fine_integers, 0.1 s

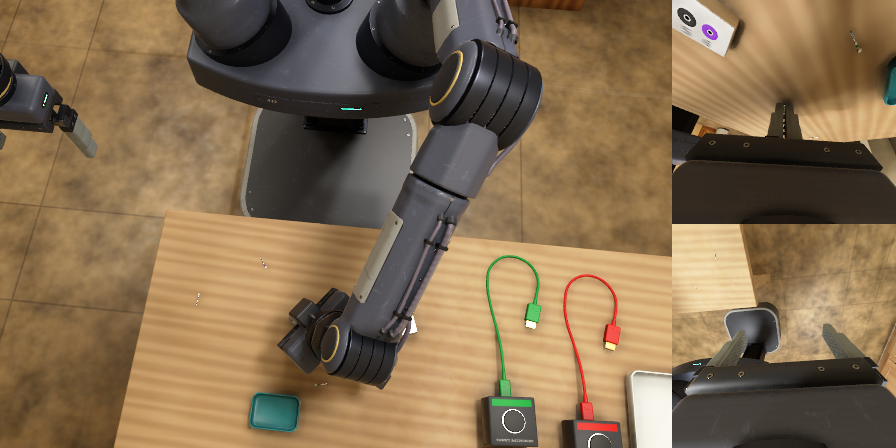R 399 -320 1034, 0 0 -100, 0 -100 0, 110. L 547 14 817, -31 -40 -87, 79 -61 0, 2. Camera 709 87 1672, -35 -4 -94, -10 99 0
39872,-32023,103361,-31409,-2,35,11000,54696,1442,81660,25394,12505,-6819,172

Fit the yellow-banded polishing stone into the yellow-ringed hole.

39848,-32013,103370,-31416,-2,17,11000,54696,1427,81667,25420,12468,-6825,1972
